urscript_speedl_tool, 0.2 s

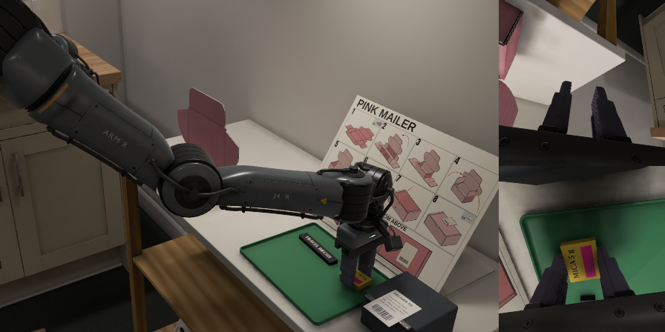R 235 705 913, 0 100 0, -80 0 -60, 39. L -331 609 1395, 32 79 52, -86 0 51, 28. Base. Camera 726, 1 46 89, 100 -3 0

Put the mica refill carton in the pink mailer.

speedl(in_tool([-0.095, 0.023, -0.146, 0.00, 0.00, 0.00]), a=5) # right
rq_move(157) # right
speedl(in_tool([0.000, 0.000, 0.000, 0.00, 0.00, 0.00]), a=5) # left
rq_move(179) # left
set_base([0.000, 0.000, 0.00])
